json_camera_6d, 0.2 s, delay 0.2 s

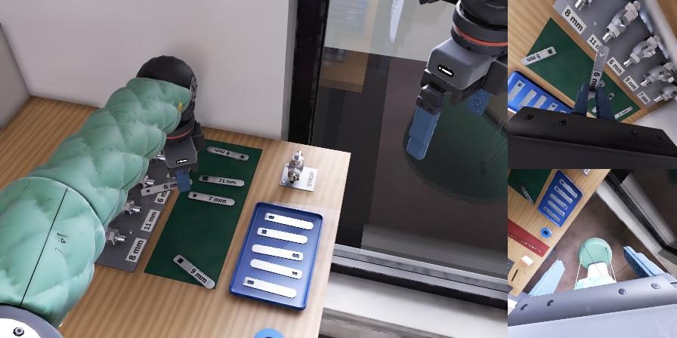R 235 -54 614, 0 67 74, 77 -48 43, 110. L -125 19 894, 1 67 74, -29 -71 64, 15. Camera 767, 0 -67 -74
{"right": {"position": [0.235, -0.054, 0.614], "rotation": [-0.644, -0.568, 0.512, 0.765, -0.477, 0.432], "gripper": 0.110}, "left": {"position": [-0.125, 0.019, 0.894], "rotation": [-0.956, 0.224, -0.192, -0.295, -0.710, 0.640], "gripper": 0.015}}

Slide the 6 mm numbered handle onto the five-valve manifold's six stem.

{"right": {"position": [0.234, -0.054, 0.615], "rotation": [-0.644, -0.569, 0.512, 0.765, -0.478, 0.432], "gripper": 0.110}, "left": {"position": [-0.137, -0.002, 0.912], "rotation": [-0.974, -0.160, 0.162, 0.227, -0.724, 0.651], "gripper": 0.000}}
